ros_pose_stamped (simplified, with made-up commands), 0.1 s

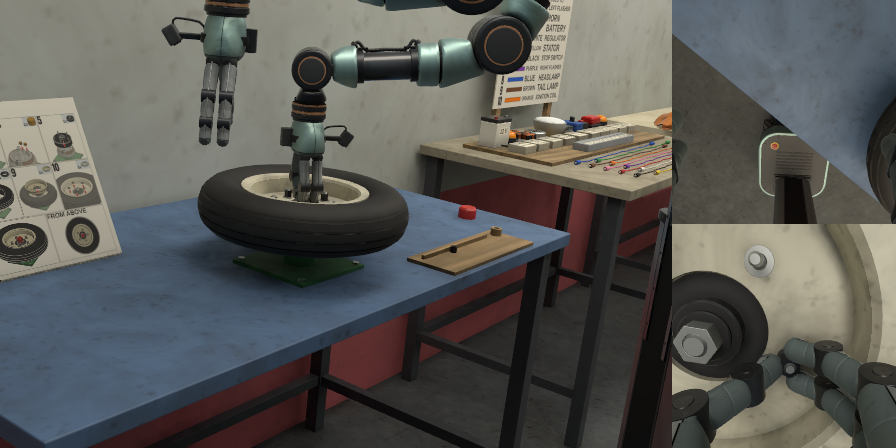R 522 -218 135, -1 1 -100, -34 94 1, 1, tips 0 -9 144, 12 8 145, -12 9 145. L 638 90 314, 0 0 -100, 0 -100 0, 126, tips 0 75 145, 12 -74 147, -12 -74 147. Base. Camera 506 1303 528, -3 -96 -27, -100 1 9
right_pose: {position: {x: 0.5218, y: -0.2182, z: 0.1352}, orientation: {x: 0.173, y: -0.985, z: -0.003, w: 0.002}}
right_gripper: {position: 0.0006}
right_thumb: {thumb_x: 0.0000, thumb_y: -0.0092, thumb_z: 0.1443}
right_index: {index_x: 0.0115, index_y: 0.0084, index_z: 0.1453}
right_middle: {middle_x: -0.0115, middle_y: 0.0086, middle_z: 0.1452}
left_pose: {position: {x: 0.6377, y: 0.0902, z: 0.3142}, orientation: {x: -1.000, y: 0.000, z: 0.001, w: 0.001}}
left_gripper: {position: 0.1261}
left_thumb: {thumb_x: 0.0000, thumb_y: 0.0751, thumb_z: 0.1454}
left_index: {index_x: 0.0115, index_y: -0.0741, index_z: 0.1465}
left_middle: {middle_x: -0.0115, middle_y: -0.0741, middle_z: 0.1465}
base: {forward: 0.0000, left: 0.0000, turn_left: 0.000}

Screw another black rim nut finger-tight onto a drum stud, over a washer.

right_pose: {position: {x: 0.5198, y: -0.2179, z: 0.1350}, orientation: {x: -0.087, y: -0.996, z: 0.001, w: 0.002}}
right_gripper: {position: 0.0000}
right_thumb: {thumb_x: 0.0000, thumb_y: -0.0012, thumb_z: 0.1413}
right_index: {index_x: 0.0115, index_y: 0.0034, index_z: 0.1434}
right_middle: {middle_x: -0.0115, middle_y: 0.0046, middle_z: 0.1442}
left_pose: {position: {x: 0.6376, y: 0.0906, z: 0.3143}, orientation: {x: -1.000, y: -0.001, z: 0.001, w: 0.000}}
base: {forward: 0.0000, left: 0.0001, turn_left: 0.000}
